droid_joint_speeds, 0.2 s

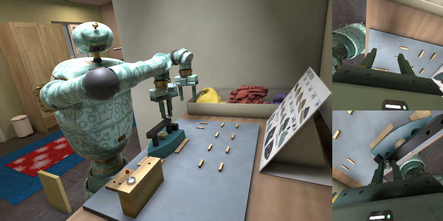R joints 112 12 -89 102 -116 110 82, 438 10 951, 0 0 -100, -47 -88 0, 23. L joints 119 59 -98 122 137 -111 8, 439 251 952, -1 0 -100, 100 -1 -1, 60. Torso joints 224. Base. Camera 824 -659 1226, -48 82 -31, 88 46 -13

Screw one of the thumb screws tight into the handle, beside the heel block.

[-0.18, -0.01, 0.19, -0.01, -0.28, 0.27, 2.14, 0.88, 0.00, 0.00, 0.00, 0.00, 0.00, 0.00, 0.00, 0.45, 0.000, 0.000, 0.000, 0.00]
